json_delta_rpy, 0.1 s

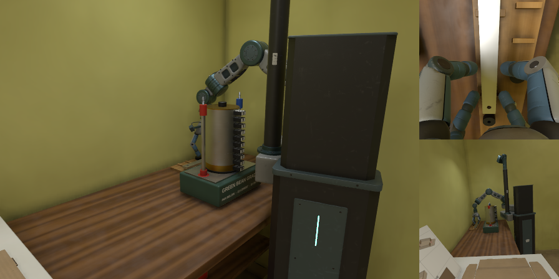R 250 539 60, 0 0 -100, 87 49 0, 56, tips 0 -38 157, 37 0 158, 0 37 157, -37 0 158. Base. Camera -922 -41 478, 87 42 -26, 43 -90 0

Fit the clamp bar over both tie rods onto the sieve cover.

{"arm": {"position": {"x": 0.2, "y": 0.4, "z": -7.0}}}
